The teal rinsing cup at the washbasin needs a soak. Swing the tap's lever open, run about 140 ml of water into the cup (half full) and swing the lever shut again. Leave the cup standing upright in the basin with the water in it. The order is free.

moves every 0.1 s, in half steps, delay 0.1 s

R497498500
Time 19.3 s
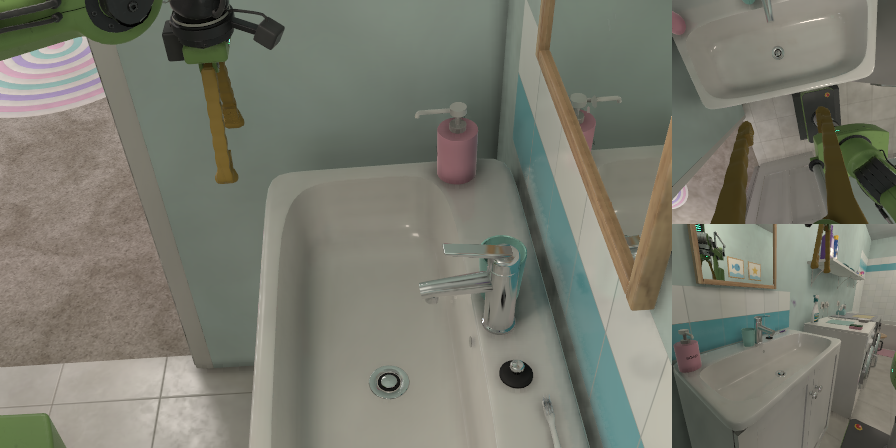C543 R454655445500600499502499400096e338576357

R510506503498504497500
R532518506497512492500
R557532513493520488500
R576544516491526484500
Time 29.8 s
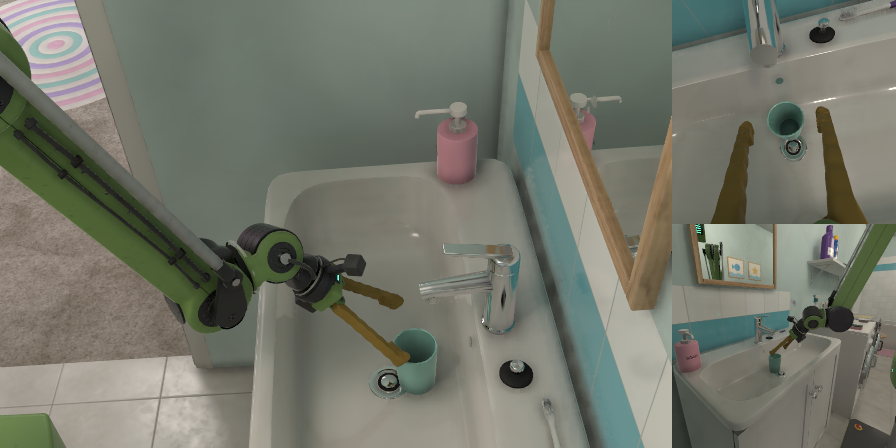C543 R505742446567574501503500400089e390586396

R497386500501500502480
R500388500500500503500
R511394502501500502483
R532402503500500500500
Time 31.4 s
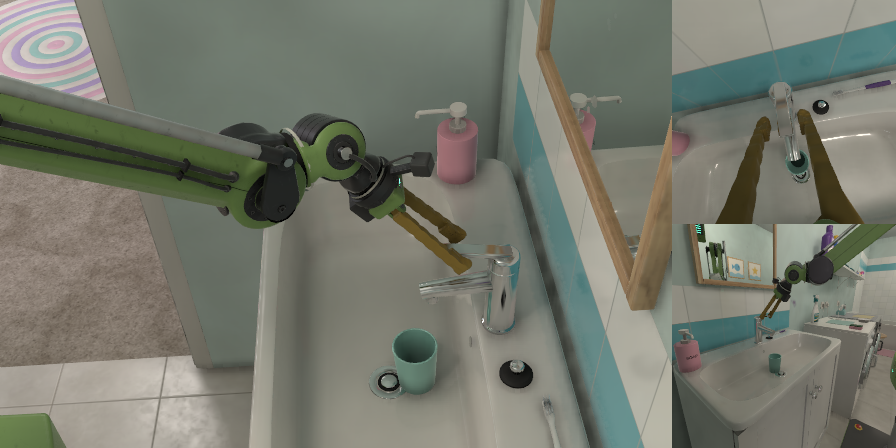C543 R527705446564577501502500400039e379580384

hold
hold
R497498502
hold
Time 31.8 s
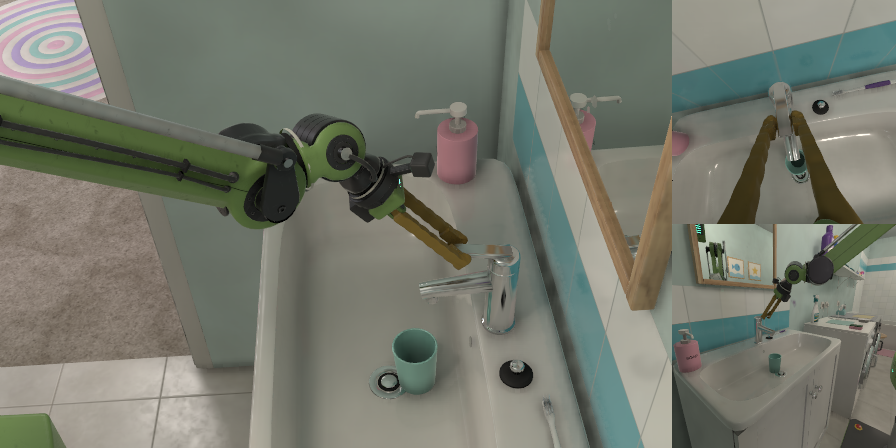C543 R527705446564577501502500400021e379580384

hold
hold
hold
hold
R500490500500500513500
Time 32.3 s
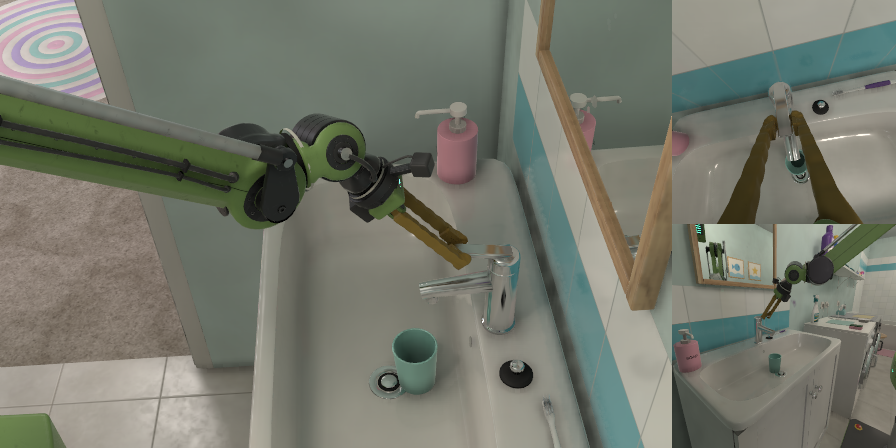C543 R527705446564577501502500400021e379580384

R503484500499500526500
R506480501500500530500
R507482500499500526500
R504488499499500516500
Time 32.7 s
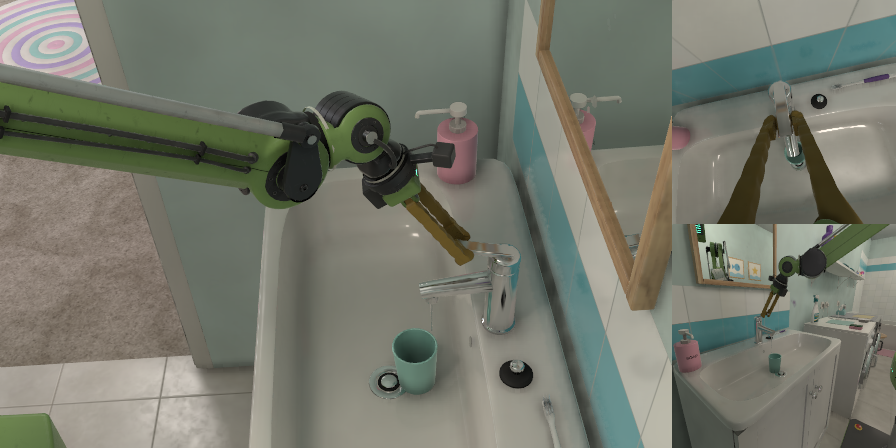C543 R528702446548588501502500400021e382581384

hold
hold
hold
hold
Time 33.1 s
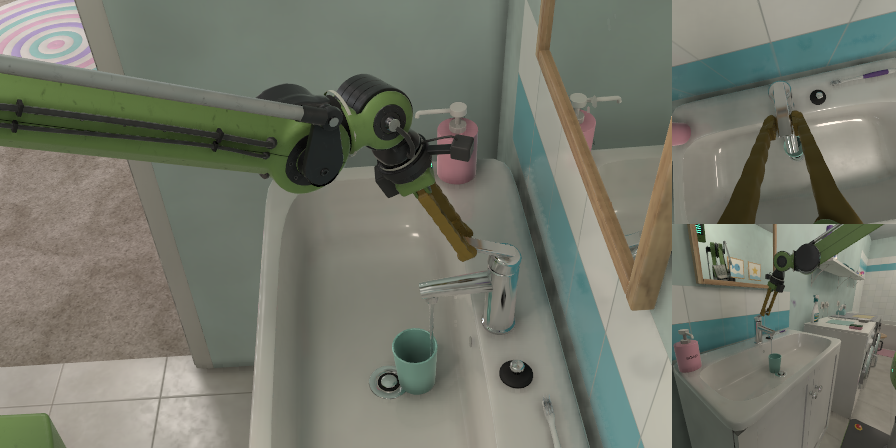C543 R528702446544590501502500400021e383581385

hold
hold
hold
hold
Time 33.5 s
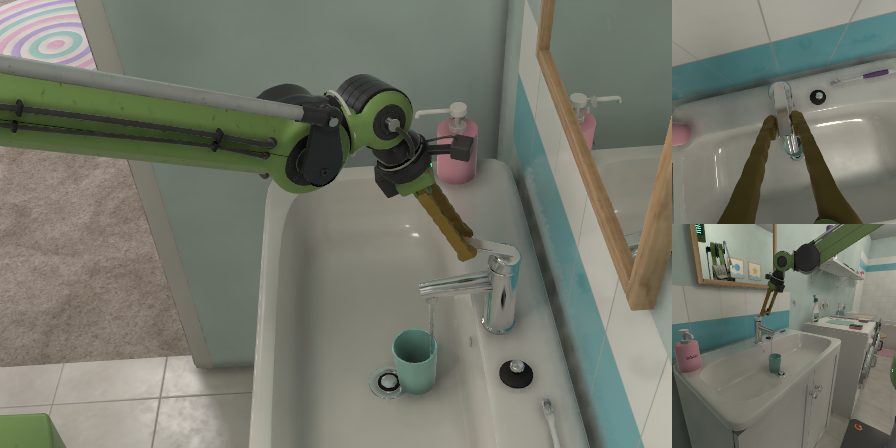C543 R528702446544590501502500400021e383581385

hold
hold
hold
hold
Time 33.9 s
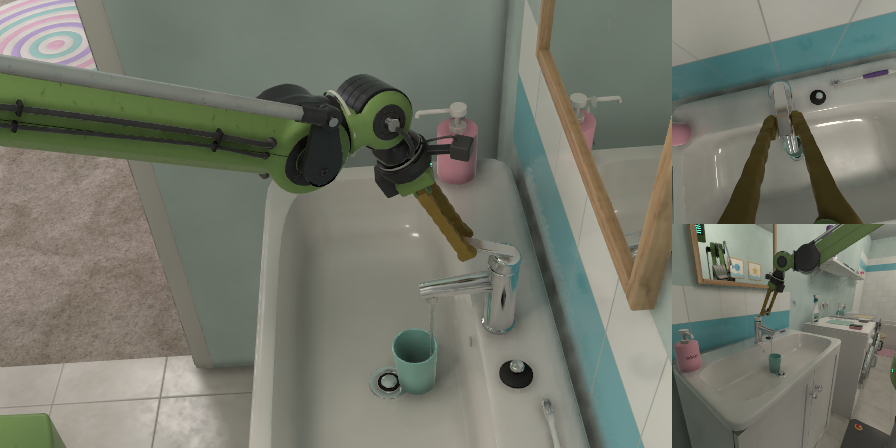C543 R528702446544590501502500400021e383581385

hold
hold
hold
hold
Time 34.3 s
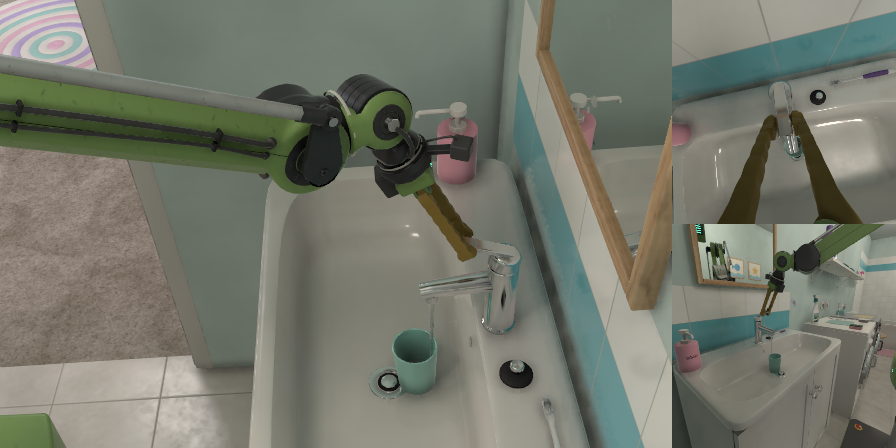C543 R528702446544590501502500400021e383581385

hold
hold
hold
hold
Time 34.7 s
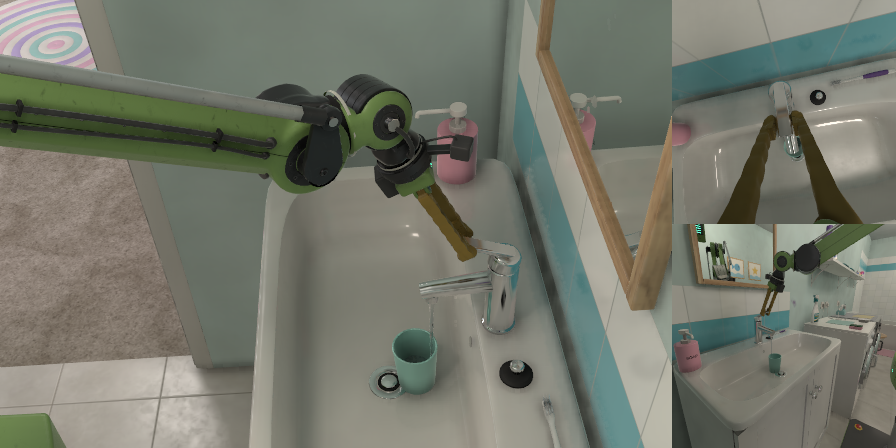C543 R528702446544590501502500400021e383581385

hold
hold
hold
hold
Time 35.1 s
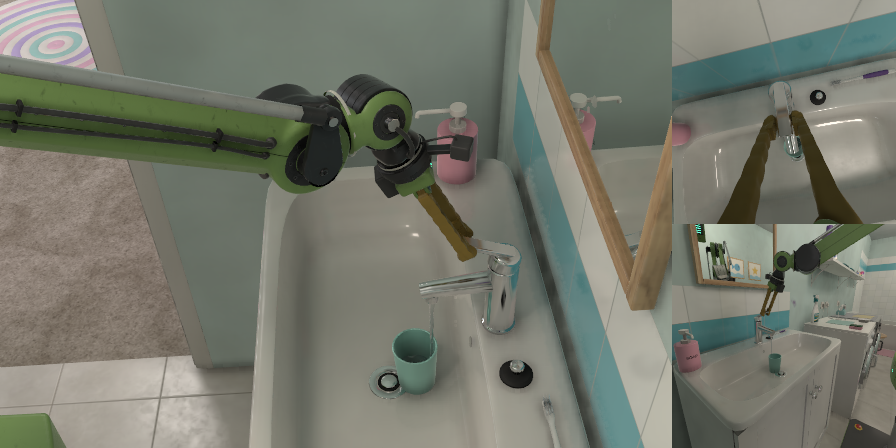C543 R528702446544590501502500400021e383581385

hold
hold
hold
hold
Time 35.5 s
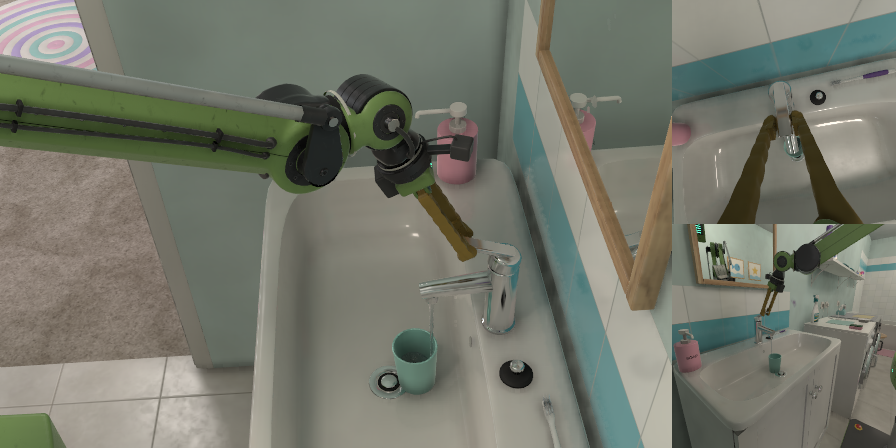C543 R528702446544590501502500400021e383581385

hold
hold
hold
hold
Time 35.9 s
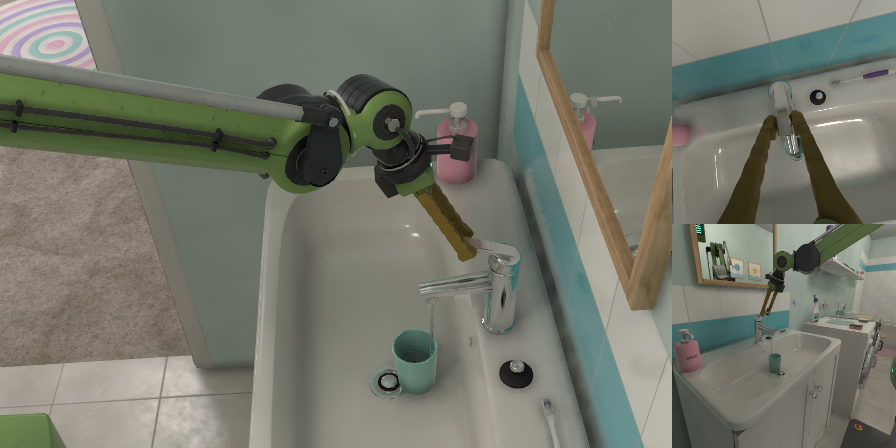C543 R528702446544590501502500400021e383581385

hold
hold
hold
hold
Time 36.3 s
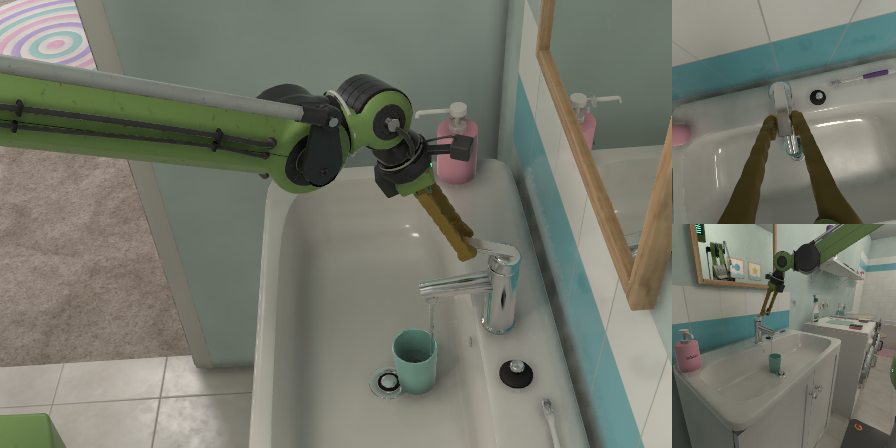C543 R528702446544590501502500400021e383581385

hold
hold
hold
hold
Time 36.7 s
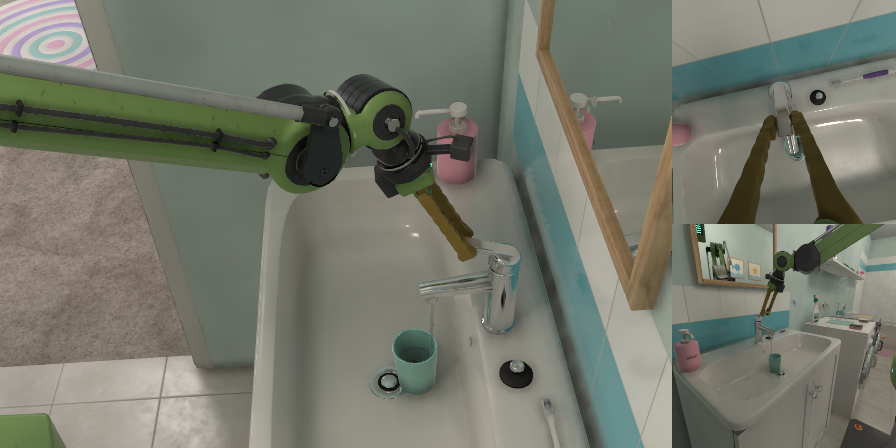C543 R528702446544590501502500400021e383581385

hold
R497498500500500497500
R494506499501500484500
R490514500502500469500
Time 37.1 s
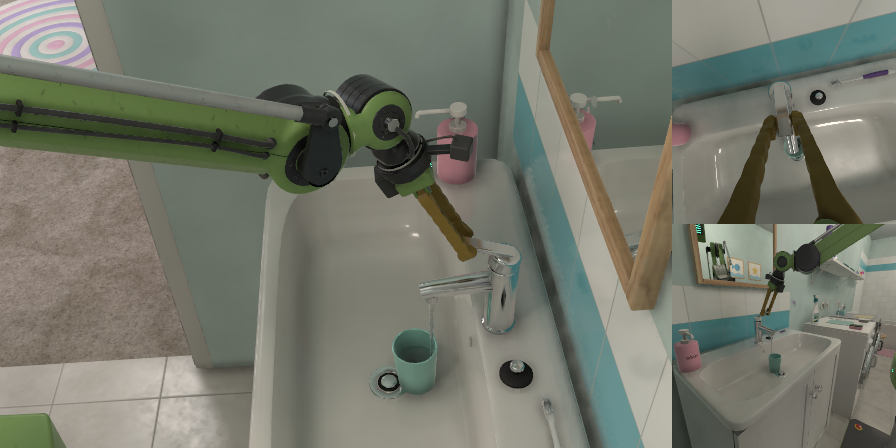C543 R528702446546589501502500400021e382580384

R489518498501500462500
R490518500499500466500
R492510499500500480500
hold
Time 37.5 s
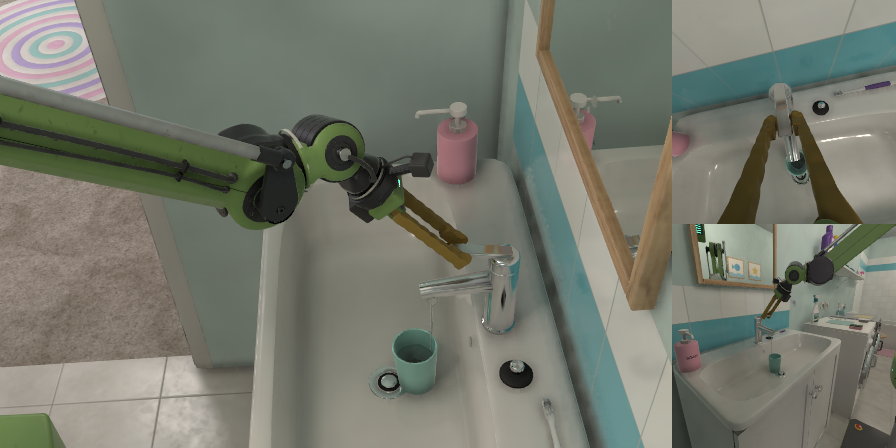C543 R527705446569573501502500400021e379580385

hold
R494504499500500503521
hold
hold
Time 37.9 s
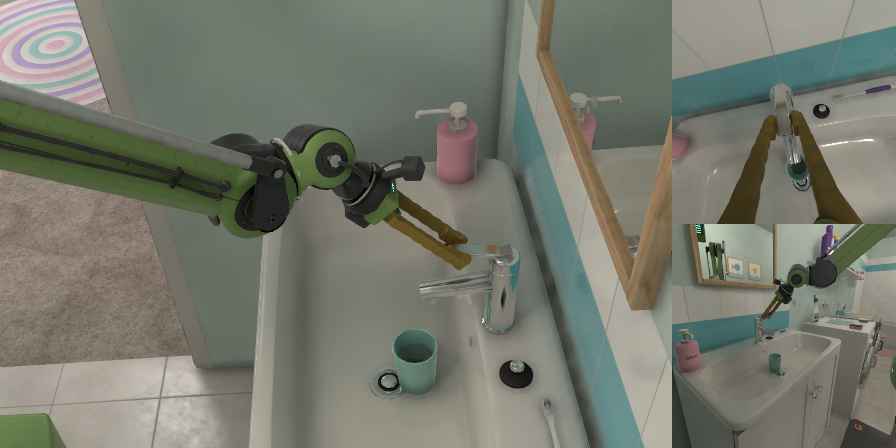C543 R527705446569572502502500400021e379580385

hold
hold
hold
R494494502500500500510
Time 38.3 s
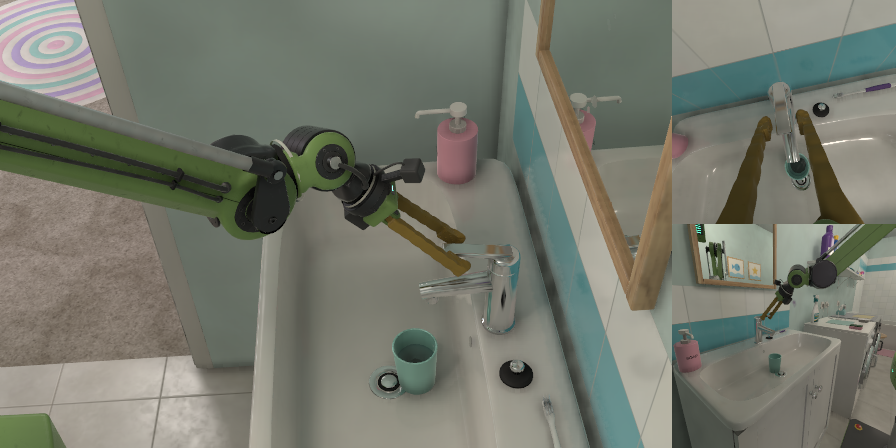C543 R526706446568573501502500400042e379580385

R478484501
R460472500501500502523
R439458498500500507500
R426450497500500513531
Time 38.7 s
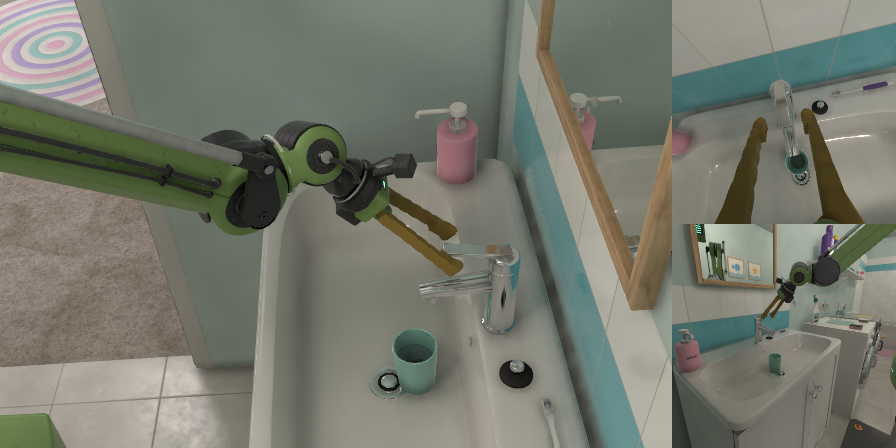C543 R521702446567574502502500400060e371578380

R422446498500500517500
R424450499500500520523
R442462498499500518500
R460474500500500513500
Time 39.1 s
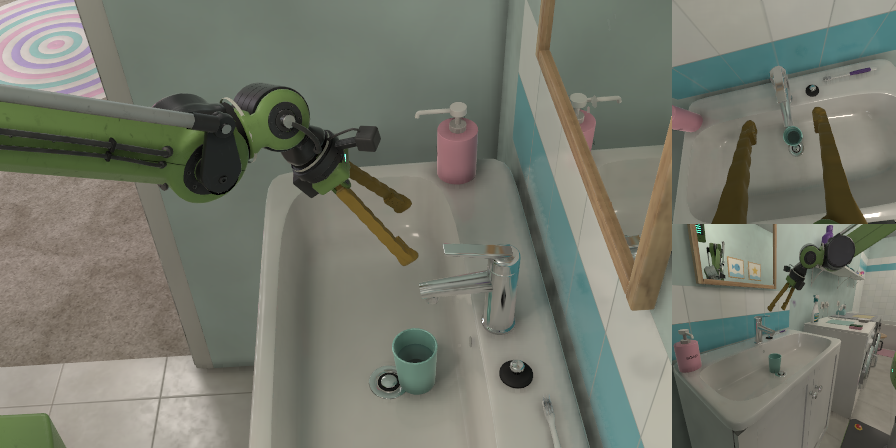C543 R506692445559581502502500400091e360576373

R478486501500500507500
R488492501
R494496502
hold
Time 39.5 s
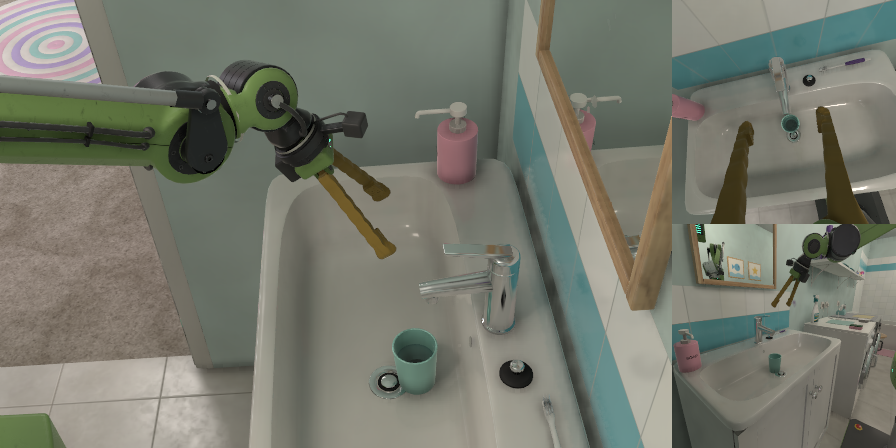C543 R501689445553585501502500400096e356575371

hold
hold
hold
hold
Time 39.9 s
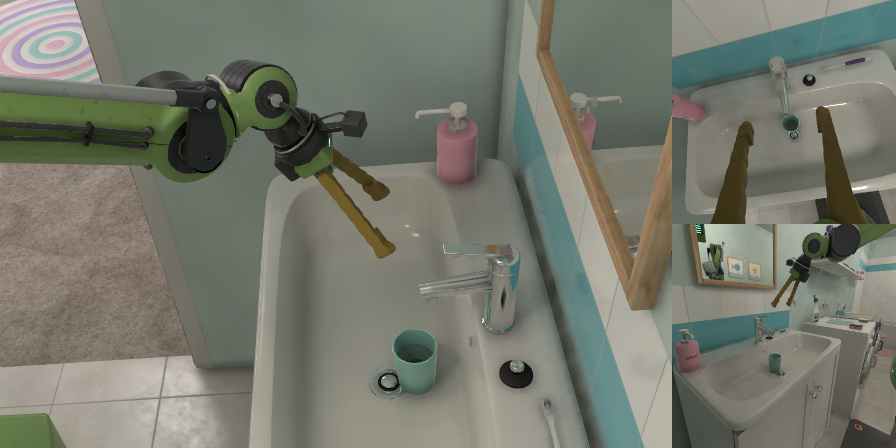C543 R501689445553585501502500400096e356575371

hold
hold
hold
hold
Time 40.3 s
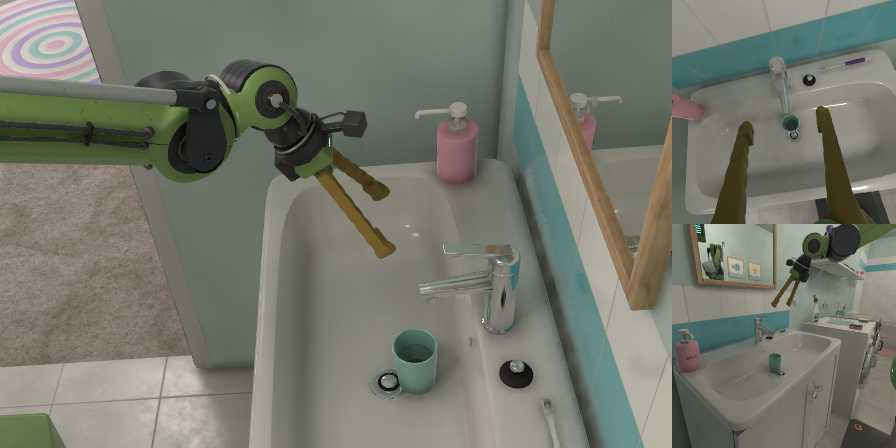C543 R501689445553585501502500400096e356575371

hold
hold
hold
hold
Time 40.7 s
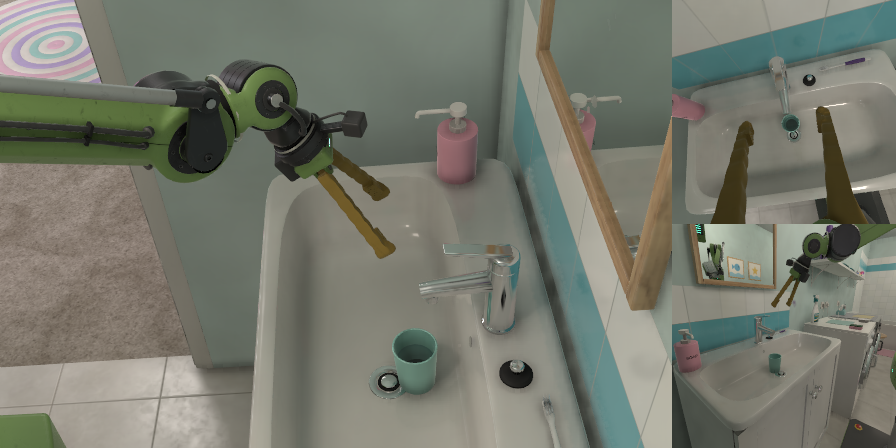C543 R501689445553585501502500400096e356575371

hold
hold
hold
hold
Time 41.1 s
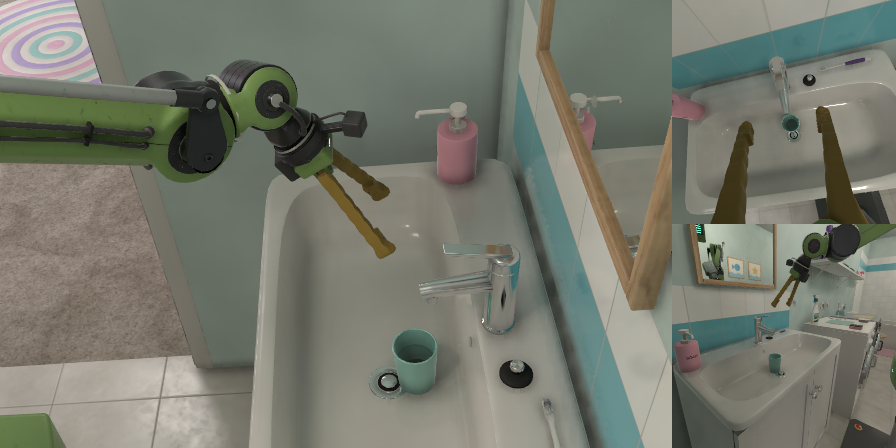C543 R501689445553585501502500400096e356575371

done
